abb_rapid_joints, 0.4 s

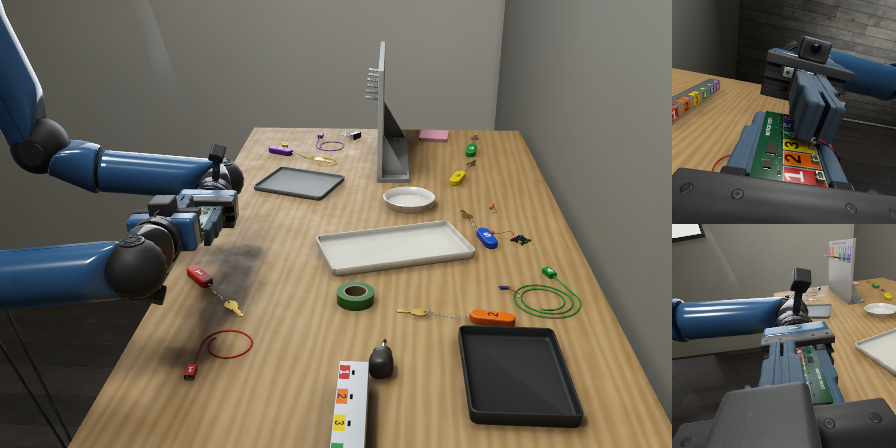R joints -9 5 88 87 -80 -90, 463 67 177, 1 100 -5, 100 -1 5, 2. L joints 7 9 75 89 -97 83, 479 40 141, 0 -100 0, -100 0 0, 37. Torso joints 705. Base. Camera 765 -939 617, -6 91 -42, 100 6 -1
T_ROB_R: MoveAbsJ [-9.0,4.5,88.1,86.7,-80.3,-89.6], vmax, fine, tool0;
T_ROB_R: g_MoveTo 1.8;
T_ROB_L: MoveAbsJ [6.8,8.6,74.6,89.1,-96.8,83.4], vmax, fine, tool0;
T_ROB_L: g_MoveTo 36.7;
Set_torso [705.1];
Set_base [0.0,0.0,0.0];

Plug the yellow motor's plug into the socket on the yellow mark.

T_ROB_R: MoveAbsJ [-9.0,4.2,88.5,86.5,-80.3,-89.6], vmax, fine, tool0;
T_ROB_R: g_MoveTo 0.0;
T_ROB_L: MoveAbsJ [6.8,8.6,74.9,89.1,-96.8,83.6], vmax, fine, tool0;
T_ROB_L: g_MoveTo 25.8;
Set_base [0.1,-0.1,0.0];
